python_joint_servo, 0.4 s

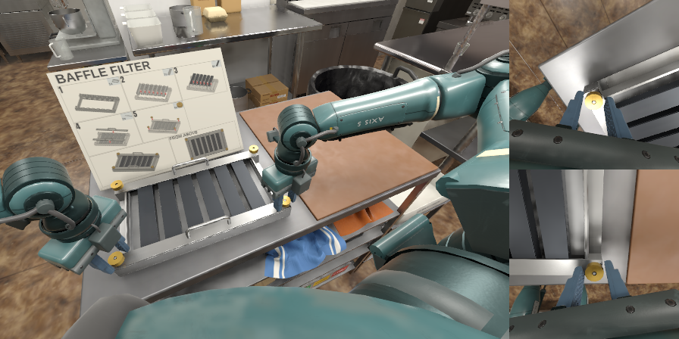R joints 93 68 -110 129 -100 76 57, 338 -261 53, 1 0 -100, 10 -100 0, 33. L joints 92 34 -105 113 -94 76 -57, 390 101 59, -1 0 -100, 70 -72 0, 33. Torso joints 410. Base. Head -30 46. Camera 99 -40 488, 60 -35 -72, -50 -87 0
right.servo_j([1.629, 1.184, -1.917, 2.255, -1.746, 1.329, 0.992])
right.gripper.move(0.033)
left.servo_j([1.600, 0.588, -1.830, 1.969, -1.636, 1.335, -0.988])
left.gripper.move(0.033)
torso.move(0.410)
base.move(0.000, 0.000, 0.000)
head.move(-0.525, 0.804)

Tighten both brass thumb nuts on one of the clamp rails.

right.servo_j([1.656, 1.183, -1.946, 2.250, -1.735, 1.315, 0.010])
left.servo_j([1.578, 0.595, -1.805, 1.975, -1.652, 1.350, -0.019])
